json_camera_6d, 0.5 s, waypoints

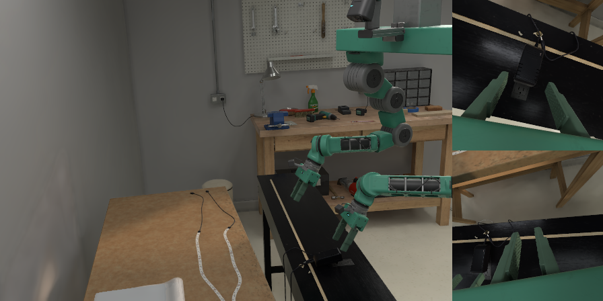R 271 196 1780, -44 89 15, -21 -26 94, 26. L 411 337 1618, -39 89 23, -11 -30 95, 70. Base. Camera 1633, -6 -96 -28
{"right": {"position": [0.271, 0.196, 1.780], "rotation": [-0.872, -0.384, -0.304, -0.213, -0.260, 0.942], "gripper": 0.026}, "left": {"position": [0.411, 0.337, 1.618], "rotation": [-0.914, -0.344, -0.217, -0.114, -0.296, 0.948], "gripper": 0.070}, "base": [0.000, 0.000, 0.000]}

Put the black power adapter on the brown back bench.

{"right": {"position": [0.271, 0.196, 1.780], "rotation": [-0.872, -0.384, -0.304, -0.214, -0.260, 0.942], "gripper": 0.026}, "left": {"position": [0.385, 0.389, 1.630], "rotation": [-0.946, -0.287, -0.151, -0.069, -0.275, 0.959], "gripper": 0.030}, "base": [0.000, 0.000, 0.000]}
